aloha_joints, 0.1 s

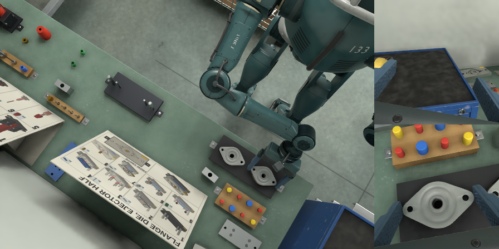R joints 74 -1 -97 94 -145 92 97, 462 85 844, 63 -5 -78, 0 -100 6, 99. L joints 13 18 67 142 73 -95 148, 345 421 1116, 99 -13 -7, -15 -96 -25, 110. Torso joints 355. Base. Camera 620 -114 1902, -15 -10 -98, -55 84 0
[0.235, 0.312, 1.167, 2.477, 1.282, -1.657, 2.582, 1.00, 1.289, -0.021, -1.701, 1.632, -2.531, 1.611, 1.687, 0.90, 0.355, 0.000, 0.000, 0.000]

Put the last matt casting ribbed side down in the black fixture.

[0.235, 0.312, 1.167, 2.477, 1.282, -1.657, 2.581, 1.00, 1.283, -0.035, -1.713, 1.612, -2.536, 1.614, 1.682, 0.81, 0.355, 0.000, 0.000, 0.000]
